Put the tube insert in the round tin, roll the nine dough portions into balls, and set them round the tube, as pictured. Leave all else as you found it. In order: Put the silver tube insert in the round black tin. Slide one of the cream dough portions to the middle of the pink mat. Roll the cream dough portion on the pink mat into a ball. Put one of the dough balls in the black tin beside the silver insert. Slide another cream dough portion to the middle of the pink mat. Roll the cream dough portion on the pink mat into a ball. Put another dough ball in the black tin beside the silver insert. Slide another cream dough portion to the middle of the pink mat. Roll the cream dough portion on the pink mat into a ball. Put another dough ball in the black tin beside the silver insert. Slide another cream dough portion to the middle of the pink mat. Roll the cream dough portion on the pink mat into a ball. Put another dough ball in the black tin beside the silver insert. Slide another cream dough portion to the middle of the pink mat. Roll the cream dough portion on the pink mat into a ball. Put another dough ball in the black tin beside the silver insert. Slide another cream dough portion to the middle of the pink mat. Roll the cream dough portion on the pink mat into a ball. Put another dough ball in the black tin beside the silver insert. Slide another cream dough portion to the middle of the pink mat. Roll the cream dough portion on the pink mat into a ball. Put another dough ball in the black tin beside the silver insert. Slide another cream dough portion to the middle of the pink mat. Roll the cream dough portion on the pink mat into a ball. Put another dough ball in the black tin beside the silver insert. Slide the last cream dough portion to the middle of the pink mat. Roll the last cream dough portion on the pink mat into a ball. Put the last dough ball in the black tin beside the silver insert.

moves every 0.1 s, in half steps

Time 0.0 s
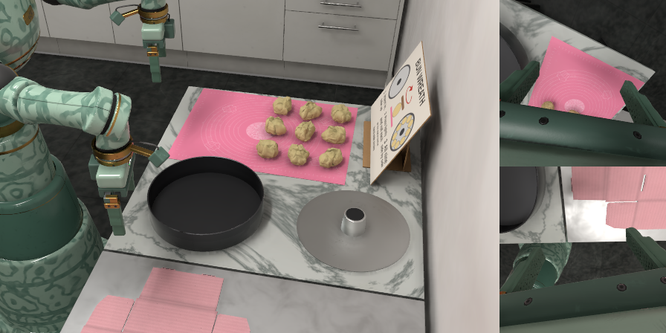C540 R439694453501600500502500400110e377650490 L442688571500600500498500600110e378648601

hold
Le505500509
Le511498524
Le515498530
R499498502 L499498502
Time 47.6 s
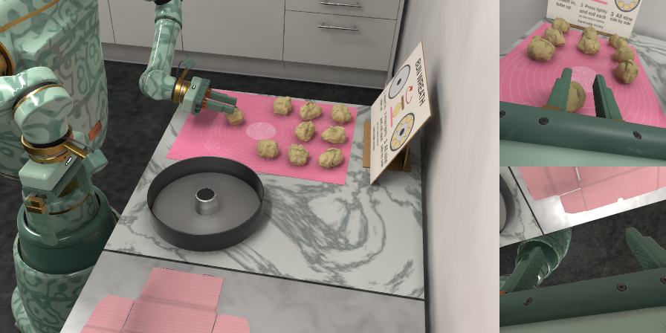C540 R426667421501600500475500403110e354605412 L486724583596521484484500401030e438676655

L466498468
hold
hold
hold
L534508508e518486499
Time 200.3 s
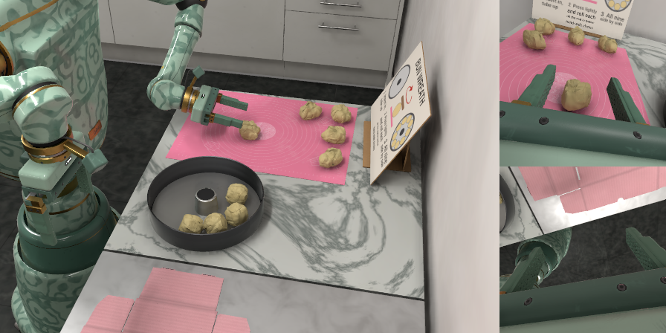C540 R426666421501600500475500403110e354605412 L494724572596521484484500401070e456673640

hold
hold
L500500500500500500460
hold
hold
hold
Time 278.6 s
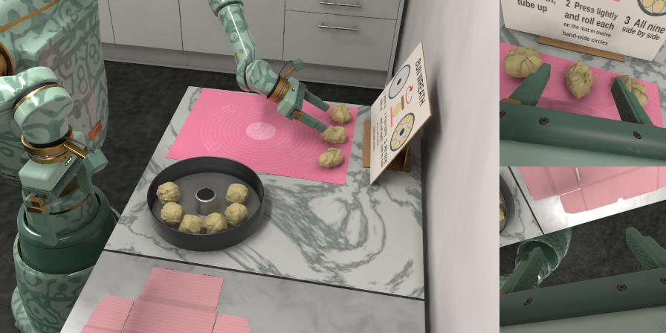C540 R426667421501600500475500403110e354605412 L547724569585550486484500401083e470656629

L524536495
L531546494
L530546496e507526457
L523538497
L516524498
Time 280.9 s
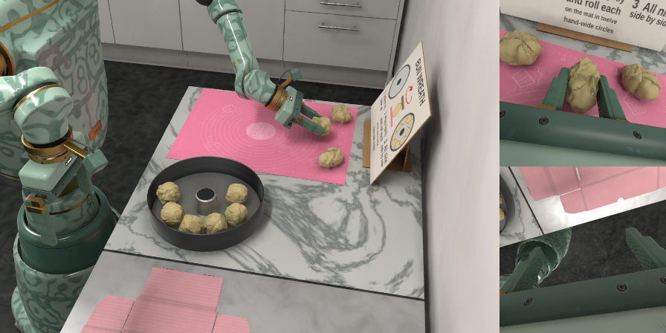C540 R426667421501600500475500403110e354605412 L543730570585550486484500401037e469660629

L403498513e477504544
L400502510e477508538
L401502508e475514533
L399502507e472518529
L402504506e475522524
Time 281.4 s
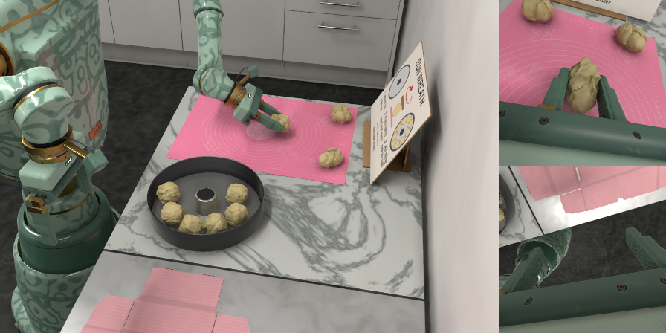C540 R426666421501600500475500403110e354605412 L516730572585550486484500401036e462663640

L412512508e478526517
L428518506e481528509
L450522505e486524503
L471522503e491518496
L487514501
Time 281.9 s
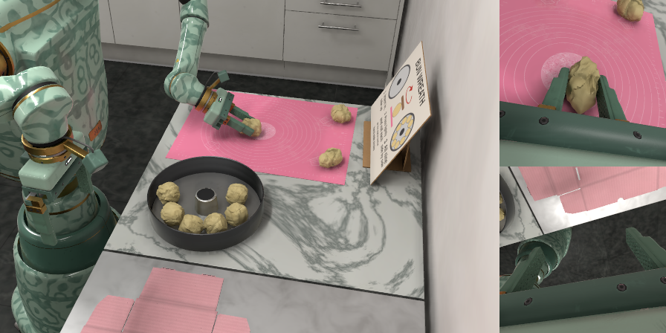C540 R426666421501600500475500403110e354605412 L500735574585550486484500401036e457669642

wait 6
L499500502
hold
hold
L500498500500500500534
hold
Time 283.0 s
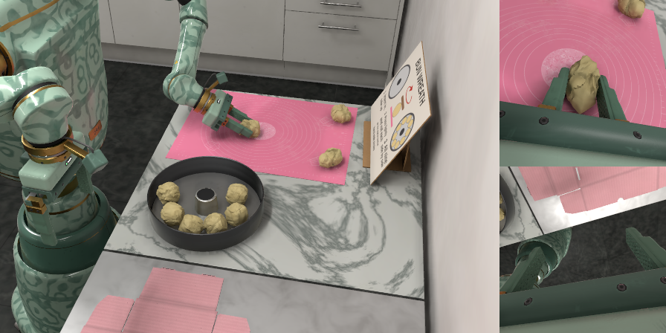C540 R426666421501600500475500403110e354605412 L499736574585550486484500401036e457669642

hold
L499500502
L499498502499500497500
L495484502498500488500
L488468502496498479500
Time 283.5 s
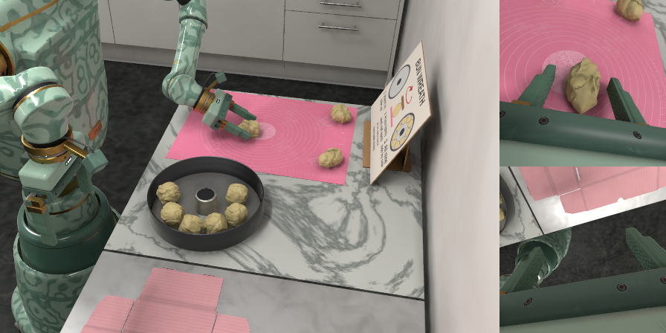C540 R426667421501600500475500403110e354605412 L499735574587547486484500401070e456670643

L485462500494500473500
L487462501495500472500
L486462503497500472500
L486464503496500474500
L491478501496500483500
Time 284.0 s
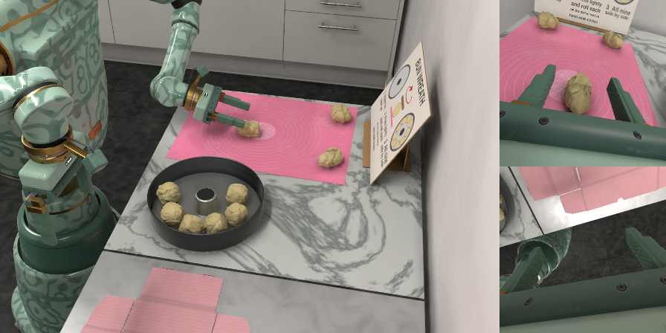C540 R426667421501600500475500403110e354605412 L495725575596524485484500401070e452674644

hold
L498498499
hold
L500500500501500498460
L500500500
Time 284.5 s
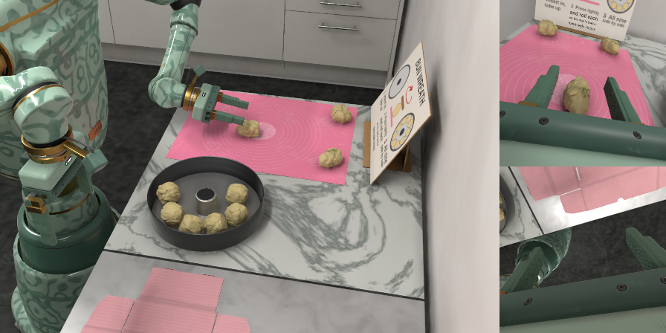C540 R426666421501600500475500403110e354605412 L495724575597521484484500401062e452675644

L500500500500500500500
hold
L500500500
L509510493
L519522486
L515530491e511510479
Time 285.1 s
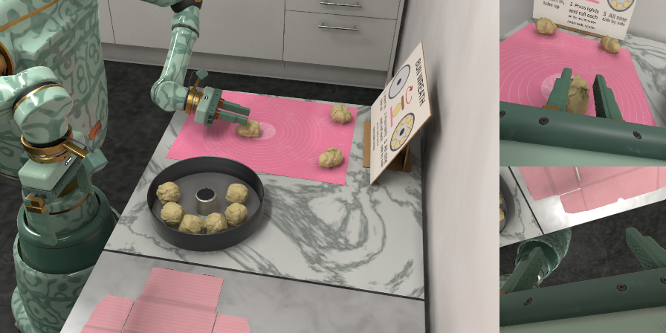C540 R426666421501600500475500403110e354605412 L496725574597521485484500401030e452676642

L504530500
L503514512
L508502523
L531498535
L554500541
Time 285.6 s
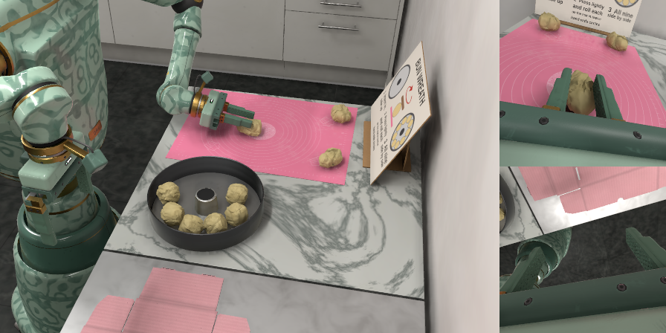C540 R426666421501600500475500403110e354605412 L501730577597521484484500401030e453674643

L579504523
L593510501e533482475
L588512466e539496449
L568512438e536512435
L522506418e525524437
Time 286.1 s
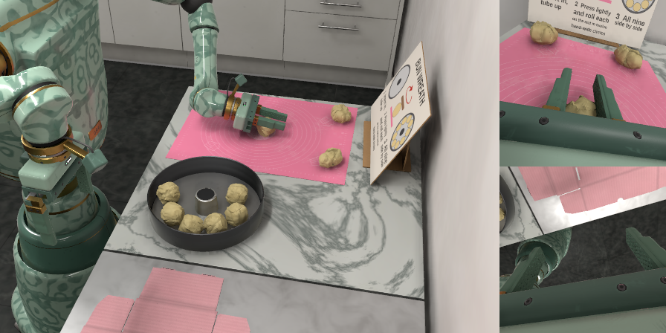C540 R426667421501600500475500403110e354605412 L523731573597520484484500401031e461671634

L473498415502500501497e511530448
L432492436500500500496e495532472
L406490466
L401490503500500500503
L408490537
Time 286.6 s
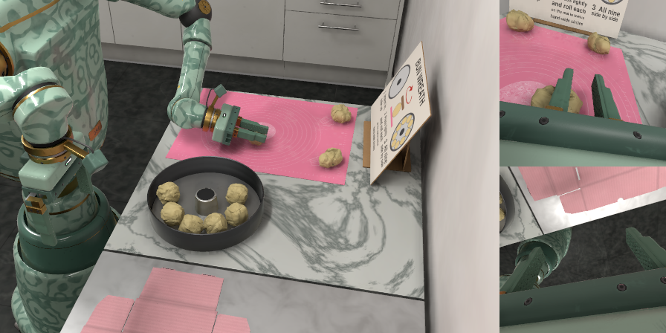C540 R426667421501600500475500403110e354605412 L506730561596521485484500401028e458679630

L436494568
L471498588e474470565
L519502588e490454554
L558504573
L583506540
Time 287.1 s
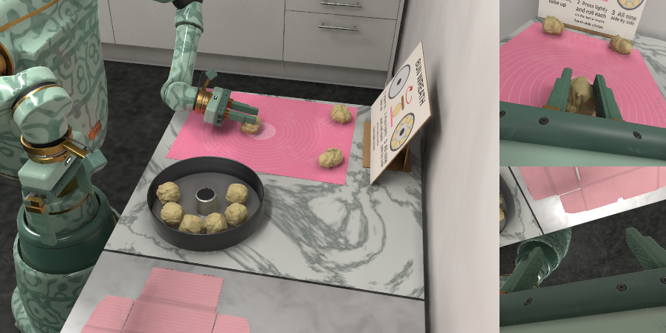C540 R426667421501600500475500403110e354605412 L504729581597520484484500401030e454671645

L593510505
L587510465e538498451
L568508433
L530504415
L487498409
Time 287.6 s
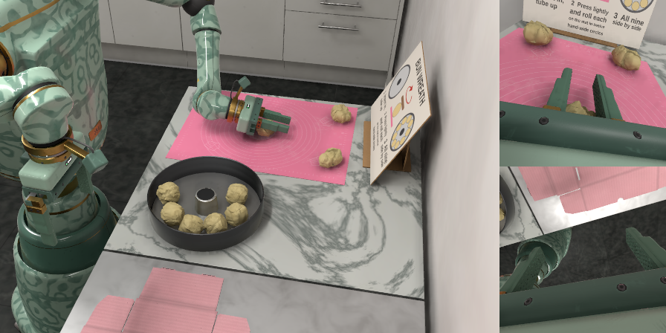C540 R426667421501600500475500403110e354605412 L523732570597521484484500401030e462672632

L445494426
L415492450e487532484
L401492488e478526510
L405492525e467518536
L424496561e465502557
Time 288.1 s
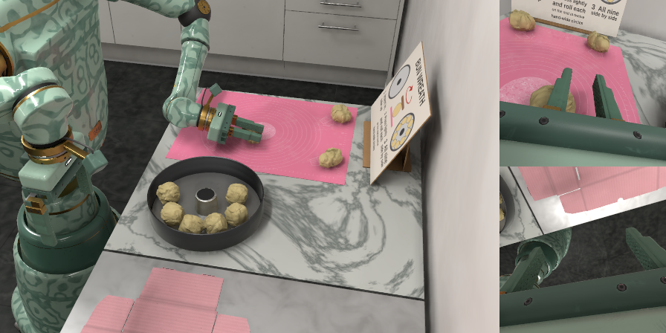C540 R426667421501600500475500403110e354605412 L505729560596521484484501401030e458679631

L453500584
L499502589
L542500579
L572502550
L580506521e522474494
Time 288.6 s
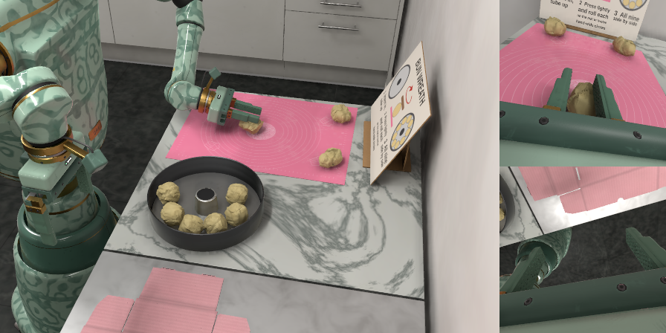C540 R426666421501600500475500403110e354605412 L506729581597521484484500401030e454671644

L564506499e523486482
L541500489e516494483
L518480493e507488499
L500462496e502482512
L467468480e498498506
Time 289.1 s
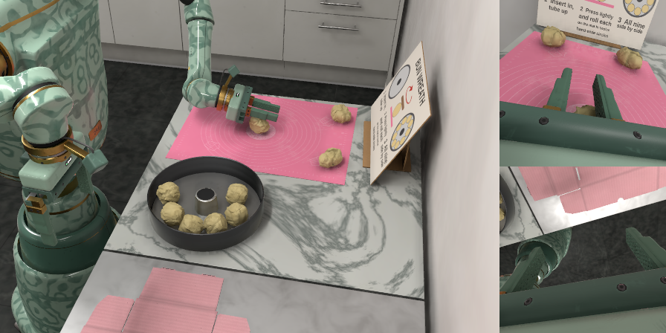C540 R426667421501600500475500403110e354605412 L516726580597521484484500401030e457667643

L439484459e496522489
L426492449e493536480
L431494453e492540477
L458496471
L486500492
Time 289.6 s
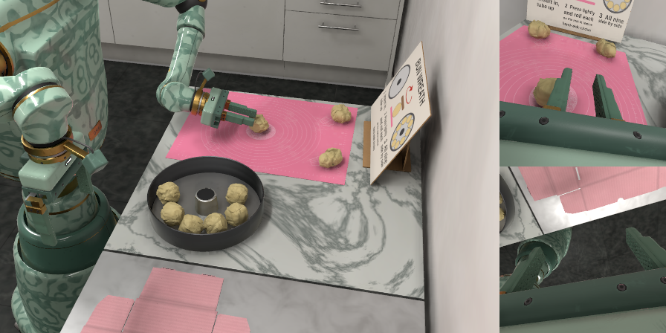C540 R426667421501600500475500403110e354605412 L501724569596521484484500401030e456675639

L498500499
hold
L502500505
L512504533
L523510558
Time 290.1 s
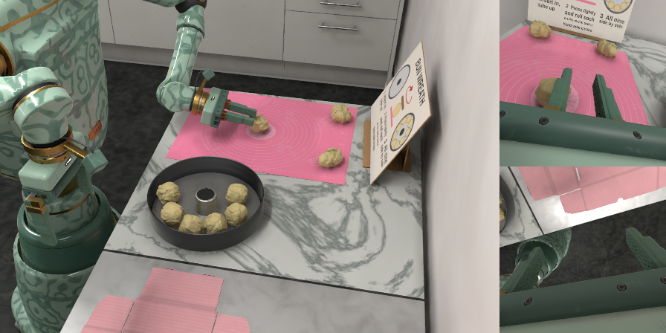C540 R426667421501600500475500403110e354605412 L501724572597521485484500401030e455673641

L516524544
L507532518
L508518521
L518502538e498476519
L549500547e506466516
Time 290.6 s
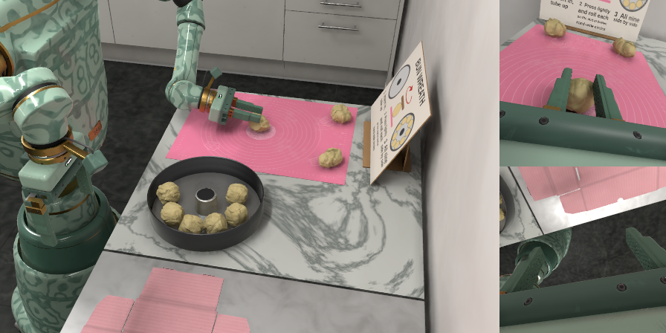C540 R426667421501600500475500403110e354605412 L506729582597521484484500401030e454670645

L580506543e514470504
L593510511e526486481
L591512476e534500456
L568514438e538516436
L539512414e533526427
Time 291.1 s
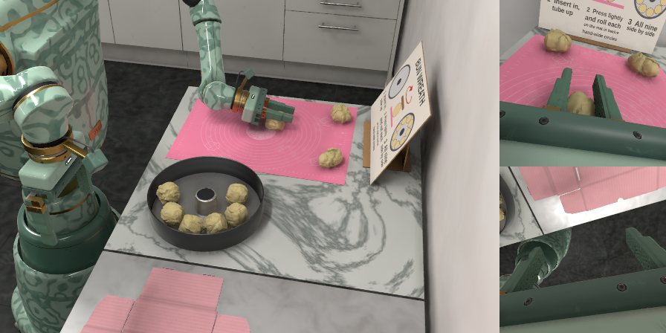C540 R426666421501600500475500403110e354605412 L528731581597520484484500401030e461668637

L492504407e519528441
L448492417e505528463
L415488449e489528491
L400490484e476526516
L403492524e468516539
